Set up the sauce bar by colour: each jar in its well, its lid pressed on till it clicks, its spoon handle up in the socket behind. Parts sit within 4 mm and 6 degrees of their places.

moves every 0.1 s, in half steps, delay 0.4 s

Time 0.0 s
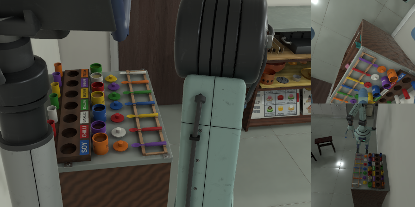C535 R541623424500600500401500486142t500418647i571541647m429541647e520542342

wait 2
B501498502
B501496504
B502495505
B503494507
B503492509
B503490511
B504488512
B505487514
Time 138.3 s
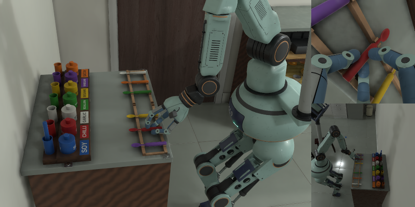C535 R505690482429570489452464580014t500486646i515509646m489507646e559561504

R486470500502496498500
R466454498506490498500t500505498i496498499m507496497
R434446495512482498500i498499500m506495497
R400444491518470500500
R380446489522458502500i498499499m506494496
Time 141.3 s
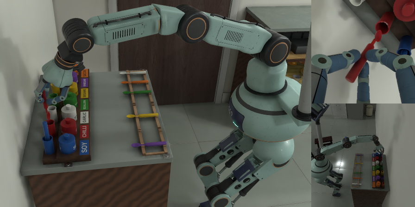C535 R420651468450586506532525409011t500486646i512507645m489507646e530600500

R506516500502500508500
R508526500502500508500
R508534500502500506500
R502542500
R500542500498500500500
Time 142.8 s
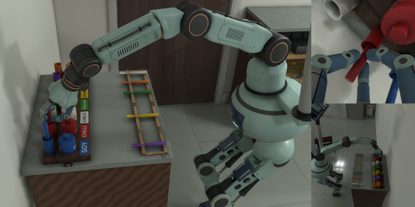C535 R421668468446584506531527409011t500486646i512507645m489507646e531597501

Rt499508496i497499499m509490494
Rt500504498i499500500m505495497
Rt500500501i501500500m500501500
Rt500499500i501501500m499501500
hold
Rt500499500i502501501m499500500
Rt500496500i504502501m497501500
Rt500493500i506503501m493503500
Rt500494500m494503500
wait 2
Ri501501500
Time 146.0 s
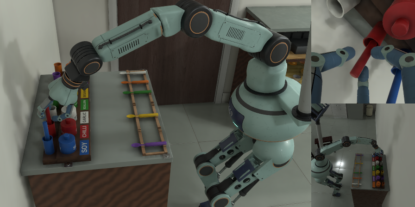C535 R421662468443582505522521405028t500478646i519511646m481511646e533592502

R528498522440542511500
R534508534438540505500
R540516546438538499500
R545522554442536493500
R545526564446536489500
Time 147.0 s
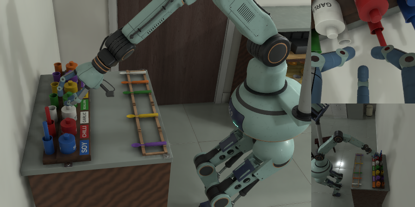C535 R437661487430569480452435441028t500478646i519511646m481511646e547566519

R549528606464536484500
R549524608466536484500
R551522607468536484500
R551518607470538486500
R553518607472538488500
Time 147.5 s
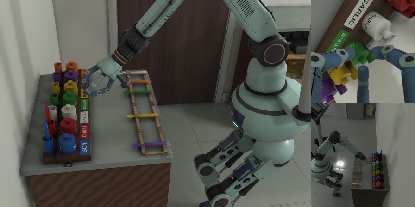C535 R451670515433570475430430491028t500478646i519511646m481511646e551561531

R555516605474536490500
R557516607474536490500
R559514603476538490500
R561514601476538492500
R565516601478538494500
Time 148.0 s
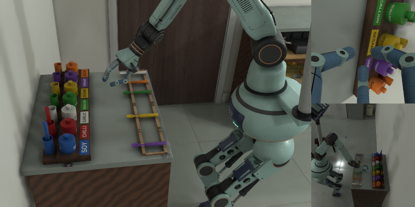C535 R466675544433571478427442536028t500478646i519511646m481511646e554558543

R567520597478538496500
R557522579482532498500
R541524558488524498500
R522522532494514498500
R510516512
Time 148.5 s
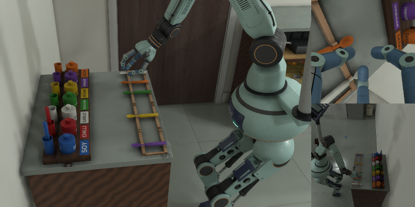C535 R483679573431571486443459571028t500478646i519511646m481511646e558558555

R502508504500502500500
hold
hold
R500512500
R500522500
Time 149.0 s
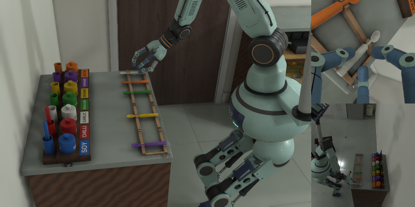C535 R489684581430570489452464580028t500478646i519511646m481511646e557560561

R500524500
R500520500
R500516500
R500510500
hold
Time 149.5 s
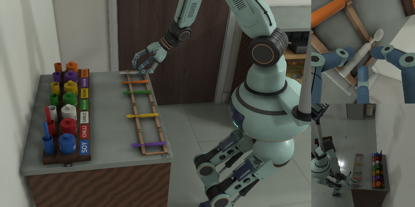C535 R489687581430570490452464580028t500478646i519511646m481511646e554563562

Rm497499501
Rm496498501
Rt500504500i497498500m501496501
hold
R498504498i497498501
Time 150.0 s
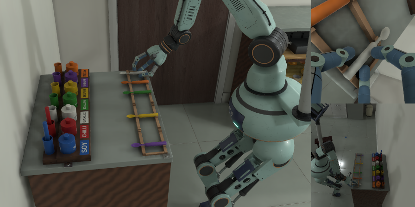C535 R489689581430570490452464580027t500478646i519511646m484512646e553564563

Rt500504500i496498500m502496500
Rt500504500i496498500m502496500
Ri495497500m503496501
Rt500504500i500500499m503496500
Rt500500501i498499499m500499499
Rt500503499i494496497m504496497
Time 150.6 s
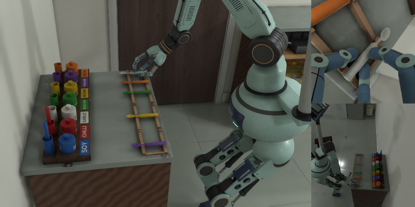C535 R489690581430570490452464580017t500484646i516509647m487509646e553565563

Rt500505497i489494495m508494495
Rt500507496i488493495m509493495
Rt500507496i488493494m510493494
Ri488493494
hold
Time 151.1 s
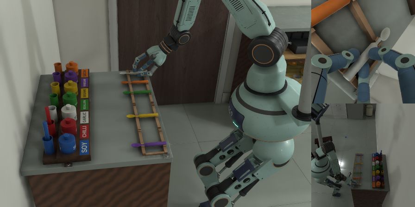C535 R489690581429570490452464580014t500486646i515508647m488508646e553565563

hold
R500490500500498498500
R496474496502496498500
R482456488510492500500t500506497i492496496m508495495
R464444476520484500500t500505498i498499499m507495497
R436440461532472502500
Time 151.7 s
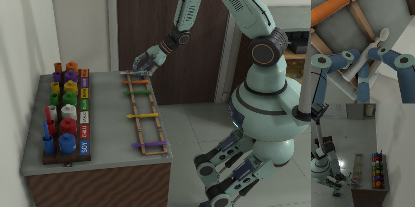C535 R489689581429570489452464580012t500486646i513507646m489507646e554564563

R413442447540462504500m506495497
R403448437544460506500m506494496
R403452433546460508500
R405456425548460508500
R407458423546462508500t500507497i497499499m507493496
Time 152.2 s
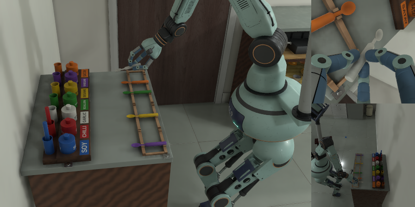C535 R476675573431572491438447558011t500486646i511506645m489508646e558557552

R411458419546462508500t500508496i496499498m508492495
R413458415546462510500i495498498m509492494
R417458411546464508500t500508496m509491494
R421458407548464506500
R427458405548464506500
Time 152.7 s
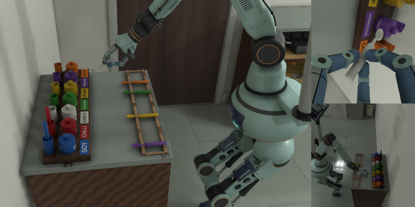C535 R450663553429570497430429504011t500486646i511506645m489507646e555558541

R431458403548462504500
R437460399552462499500
R441464395554460495500
R451470398556458491500
R461476404558456487500
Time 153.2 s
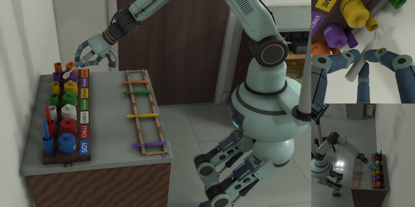C535 R429652527425567503441436450010t500486646i511506645m489507646e549563530

R471486412556452483500t499509496i496499499m509490494
R479496422554450477500
R487504438550448473500
R494514452546446470500
R500520470538448470500
